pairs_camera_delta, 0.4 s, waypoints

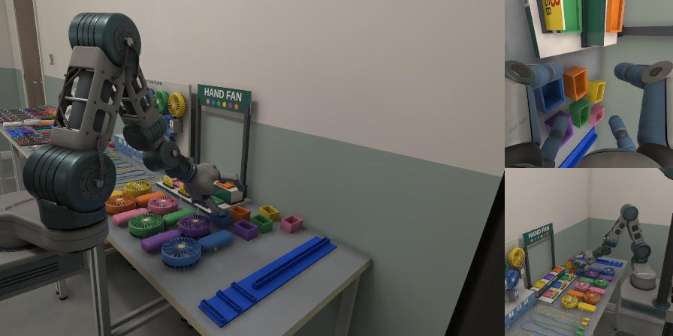R -87 85 953, 53 43 73, 83 -43 -35, 97, tips 0 -58 157, 58 0 158, 0 58 158, -58 0 158. Base. Camera 464, 7 -95 -30

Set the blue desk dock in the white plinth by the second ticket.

position x=-3 y=+36 z=+10 rotation rx=+0.1 ry=-0.2 rz=-0.2 grip=+1 thumb thumb_x=+0 thumb_y=+0 thumb_z=+0 index index_x=+0 index_y=+0 index_z=+0 middle middle_x=+0 middle_y=+0 middle_z=+0 ring ring_x=+0 ring_y=+0 ring_z=+0 | base forward=+0 left=+0 turn_left=+0.0
